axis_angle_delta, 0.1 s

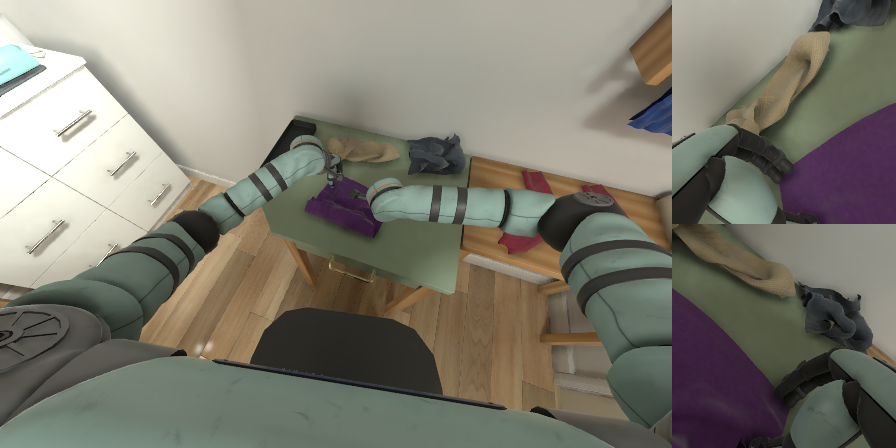R 498 -78 773, 2 9 -100, 86 -51 -3, 40, tips 13 13 104, 18 65 106, 4 65 105. L 589 82 773, -5 -10 -99, -98 22 3, 40, tips 13 -13 105, 18 -65 105, 4 -66 105. Base. Camera 136 10 1333, 46 8 -88, 13 -99 -2

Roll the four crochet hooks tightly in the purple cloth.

right position: 0.0 0.0 -0.3; rotation: 0.48 0.85 -0.21 0.4; gripper: 4.0; thumb: 0.0 0.0 0.0; index: 0.0 0.0 0.0; middle: 0.0 0.1 0.1
left position: 0.0 0.0 -0.4; rotation: -0.13 0.99 -0.01 0.5; gripper: 4.0; thumb: 0.0 0.0 0.0; index: 0.0 0.0 0.0; middle: 0.0 0.0 0.0
